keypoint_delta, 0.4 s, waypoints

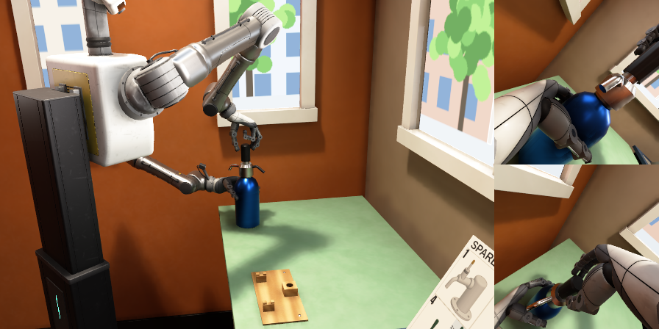R -23 485 1650, 0 100 0, 95 0 32, 43, tips 14 21 134, 26 80 135, 7 81 135, -11 45 64. L -21 670 1651, 63 17 -75, -77 0 -64, 90, tips 9 5 134, 25 -100 136, 6 -101 136, -11 -102 132. Base. Camera 1564, -1 32 95, 100 3 0

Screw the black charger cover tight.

R501500499536500456462501544t500499500i500501500m500500500r500499506 L499502500512500510489500491t504467503i498522500m500511499r500504500 B500500500
